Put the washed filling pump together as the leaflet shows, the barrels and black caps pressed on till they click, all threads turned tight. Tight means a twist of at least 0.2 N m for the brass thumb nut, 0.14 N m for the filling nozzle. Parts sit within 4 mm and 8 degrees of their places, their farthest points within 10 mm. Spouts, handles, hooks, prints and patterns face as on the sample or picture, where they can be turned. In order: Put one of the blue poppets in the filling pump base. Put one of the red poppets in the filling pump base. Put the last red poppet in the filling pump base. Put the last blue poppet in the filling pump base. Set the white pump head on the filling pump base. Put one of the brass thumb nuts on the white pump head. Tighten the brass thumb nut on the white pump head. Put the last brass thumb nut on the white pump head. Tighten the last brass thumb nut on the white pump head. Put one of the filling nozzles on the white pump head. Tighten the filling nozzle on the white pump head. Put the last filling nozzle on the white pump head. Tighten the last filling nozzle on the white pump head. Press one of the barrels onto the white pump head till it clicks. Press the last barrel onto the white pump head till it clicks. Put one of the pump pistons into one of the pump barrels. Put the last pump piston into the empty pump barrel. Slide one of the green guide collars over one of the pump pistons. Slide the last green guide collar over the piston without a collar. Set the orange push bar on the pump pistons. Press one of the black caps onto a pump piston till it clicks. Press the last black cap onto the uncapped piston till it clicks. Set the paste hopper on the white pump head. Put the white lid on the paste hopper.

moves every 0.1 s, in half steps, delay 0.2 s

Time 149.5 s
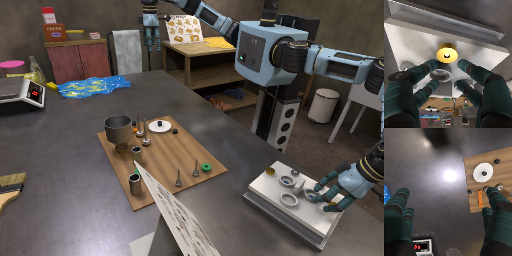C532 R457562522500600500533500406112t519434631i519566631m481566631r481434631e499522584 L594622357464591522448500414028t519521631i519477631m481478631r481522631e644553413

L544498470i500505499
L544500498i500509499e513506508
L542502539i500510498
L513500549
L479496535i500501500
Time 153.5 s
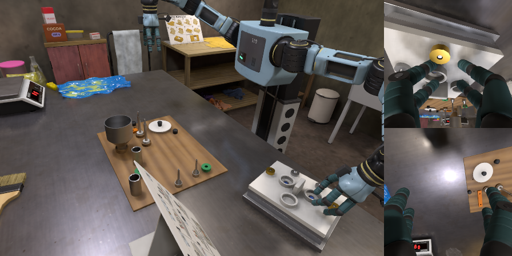C532 R457562521500600500534500406112t519434631i519566631m481566631r481434631e499521584 L596623357464591522448500414033t519522631i519473632m481478631r481522631e644553413

L515498510i500506499
hold
Li500501500
hold
hold
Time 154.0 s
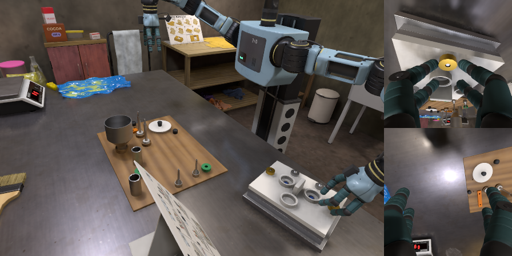C532 R457562521500600500534500406112t519434631i519566631m481566631r481434631e499521584 L599623358464591522449500414029t519523631i519478631m481478631r481522631e646553415

L503498504500512500500
L505500505500524500500
L503500506500532500500
L503498506500534500500
L503498504500534500500
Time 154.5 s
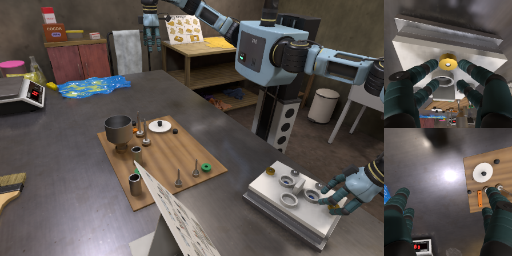C532 R457562521500600500533500406112t519434631i519566631m481566631r481434631e499521584 L599623358466591526439500421029t519523631i519478631m481478631r481522631e645553413

L505498503500532500500
L503498504500522500500
hold
hold
Lt500496500i500506500m500505500r500496500
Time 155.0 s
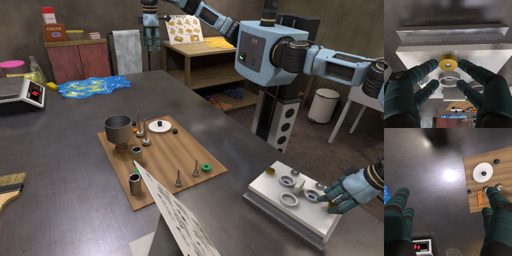C532 R457562521500600500533500406112t519434631i519566631m481566631r481434631e499521584 L600623359472591532424500435029t519523631i519478631m481478631r481522631e641553411

hold
Lt500496500i500506500m500505500r500496500
Lt500501500i500500499m500505500r500496500
Lm500505500r500496500
Lm500505500r500496500
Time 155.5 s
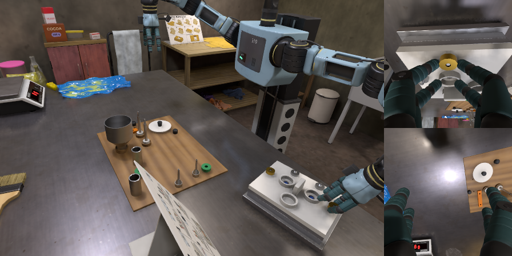C532 R457562521500600500533500406112t519434631i519566631m481566631r481434631e499521584 L600623359472591532424500435026t519521631i519479632m481484631r481517631e641553411

Lm500505500r500496500
Lm500505500r500496500
Lm500505500r500496500
Lm500505500r500496500
Lm500505500r500496500
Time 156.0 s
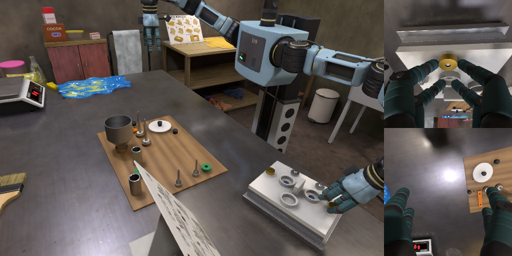C532 R457562521500600500533500406112t519434631i519566631m481566631r481434631e499521584 L600623359472591532424500435027t519522631i519479631m481491631r481512631e641553411

Lm500504500r500496500
Lr500496500
Lr500495500
Lt500494498i500510497m500510495r500491496
Lt500481492i500528487m500527482r500475484
Lt500471486i500542474m500540467r500463469
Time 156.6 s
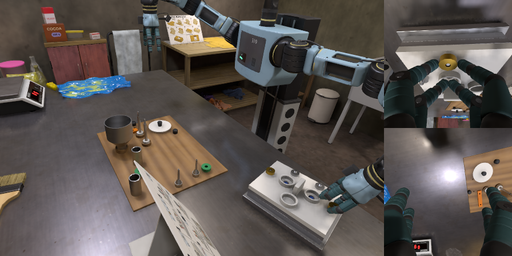C532 R457562521500600500533500406112t519434631i519566631m481566631r481434631e499521584 L600623359472591532424500435023t519520630i519480631m481495631r481507631e641553411

Lt500470484i500544469m500541462r500461464
L502498502500502500500r500461465
L503498504500516500500
L505496505500532500500
L505498505498542500500
L505498505498546500500
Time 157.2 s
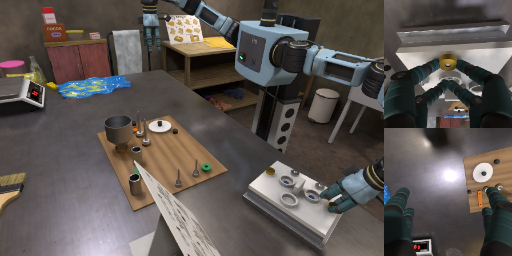C532 R457562521500600500533500406112t519434631i519566631m481566631r481434631e499521584 L600623359476590535417500444020t519518630i519482630m481496631r481505630e640553409

L505496505500546500500
L505496503500546500500e480506485
L506498503500546500500
L506498503500546500500
L506496503500546500500
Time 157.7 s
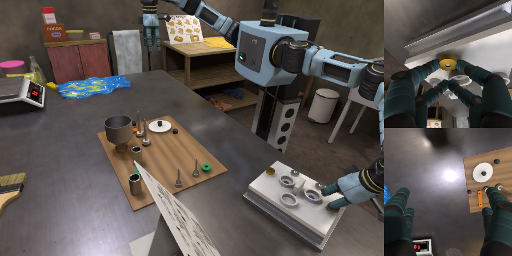C532 R457562521500600500533500406112t519434631i519566631m481566631r481434631e499522584 L601623359488591541404500473020t519518630i519482630m481496631r481505630e635554406

L506498503498546500500
L506498503498546500500
L506498501498546500500
L506496501500546500500
L506496501500546500500
